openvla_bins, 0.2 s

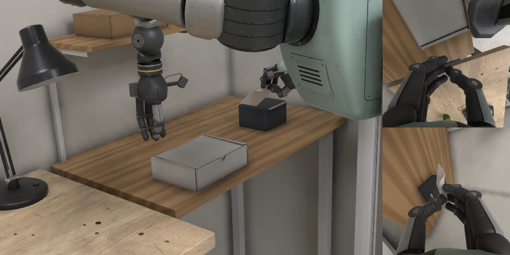R 237 -129 1731, -45 25 86, -32 -94 11, 0, tips 0 -7 143, 23 2 144, 0 7 146, -23 3 145. L -89 13 1427, 5 95 31, 39 26 -88, 0, tips 0 7 145, 23 -7 146, 0 -8 147, -23 -2 146. Base. Camera 616, -6 -95 -32

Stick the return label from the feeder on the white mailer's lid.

102 139 100 128 129 128 0 128 128 128 128 128 128 128 128 128 128 128 128 128 128 128 128 128 128 0 128 128 128 128 128 128 128 128 128 128 128 128 128 128 128
